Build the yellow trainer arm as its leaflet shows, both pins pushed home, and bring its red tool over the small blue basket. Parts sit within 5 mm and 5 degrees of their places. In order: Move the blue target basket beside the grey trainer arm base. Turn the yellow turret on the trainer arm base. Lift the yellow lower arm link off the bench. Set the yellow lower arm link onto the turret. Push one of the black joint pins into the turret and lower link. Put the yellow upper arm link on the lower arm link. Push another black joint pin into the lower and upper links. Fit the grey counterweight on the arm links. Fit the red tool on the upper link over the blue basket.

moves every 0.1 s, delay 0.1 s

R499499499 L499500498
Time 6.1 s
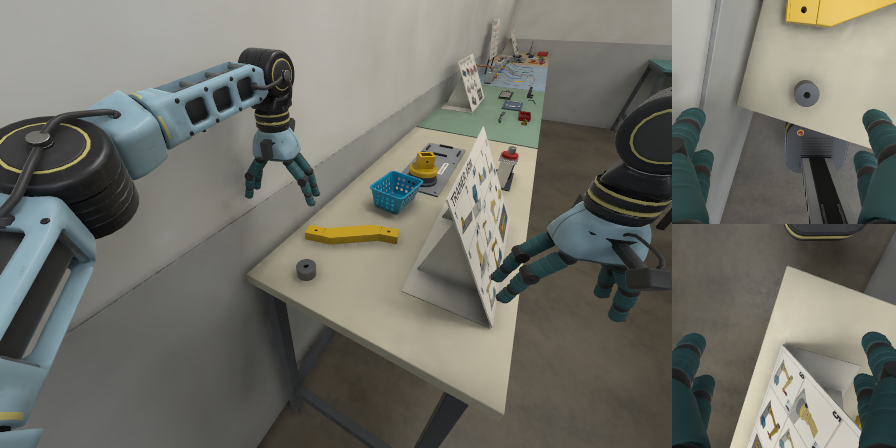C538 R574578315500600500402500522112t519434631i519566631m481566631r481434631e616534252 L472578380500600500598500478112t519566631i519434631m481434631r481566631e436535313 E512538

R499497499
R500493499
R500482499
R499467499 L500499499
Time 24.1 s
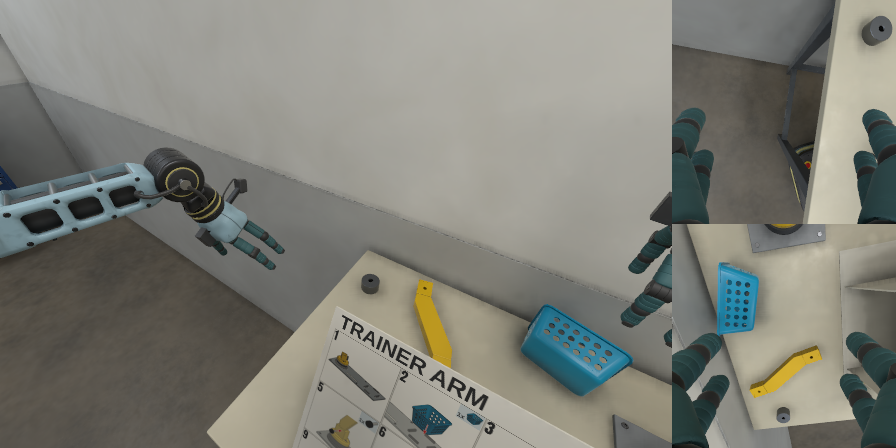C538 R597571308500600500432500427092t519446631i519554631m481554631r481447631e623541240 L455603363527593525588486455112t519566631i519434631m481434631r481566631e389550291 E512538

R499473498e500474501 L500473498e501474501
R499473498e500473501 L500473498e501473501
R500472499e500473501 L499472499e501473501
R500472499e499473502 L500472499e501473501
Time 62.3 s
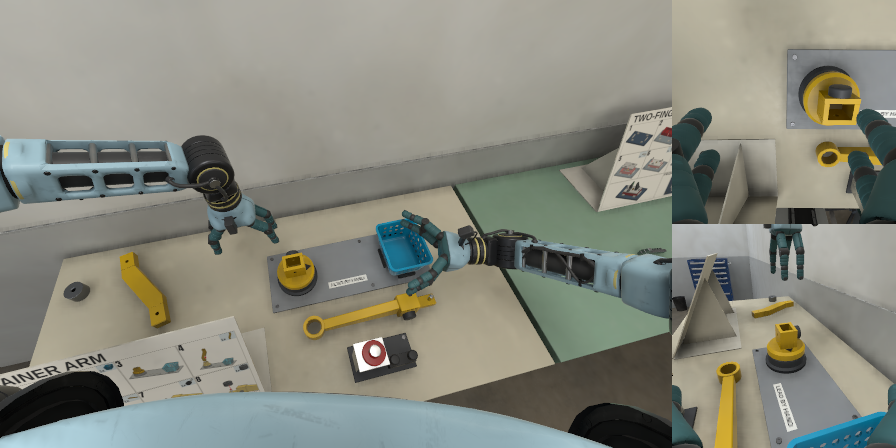C557 R536644325401510505505500600112t518414619i519588618m481587618r481413618e604580270 L449637331499600500597501522107t519561631i519438631m481439631r481561631e387551289 E503557

B475550459
B474553456
B474553457
B476549460
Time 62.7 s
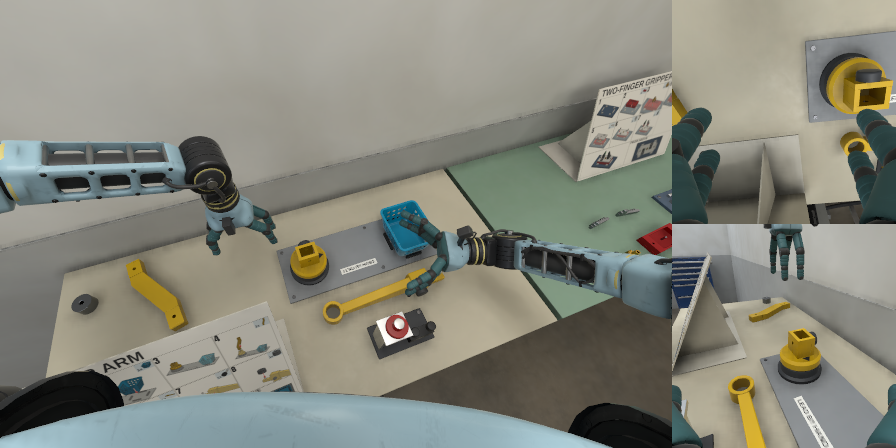C557 R538643326401511505505499600112t518414619i519588618m481587618r481413618e610580275 L450637332500600500597499522107t519561631i519438631m481439631r481561631e393551292 E503557

B480542465
B484532473
R502500499 B489521483
B495509493
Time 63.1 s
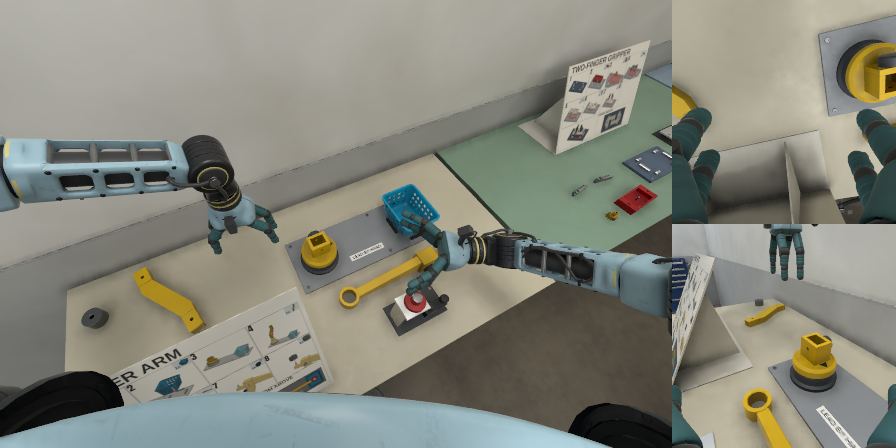C557 R538643327401511505505500600112t518414619i519588618m481587618r481413618e610580275 L451637332500600500598500522107t519561631i519438631m481439631r481561631e394551292 E503557

hold
hold
hold
hold
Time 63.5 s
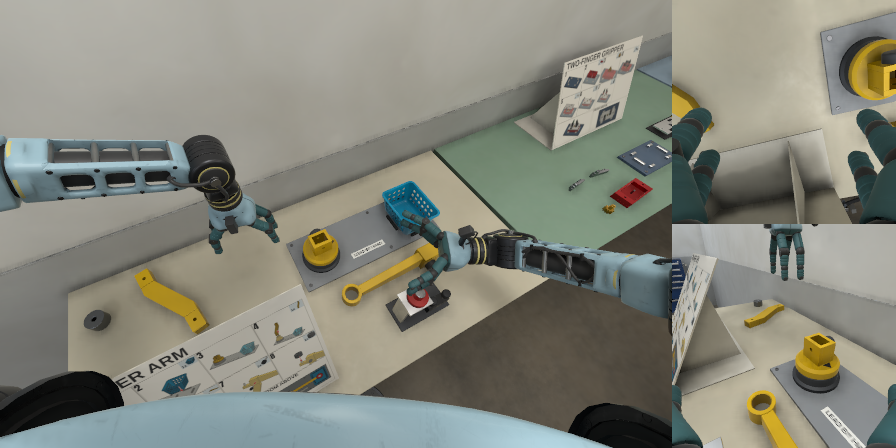C557 R538643326401511505505500600112t518414619i519588618m481587618r481413618e609580275 L451637332500600500598500522107t519561631i519438631m481439631r481561631e393551292 E503557

hold
hold
hold
hold
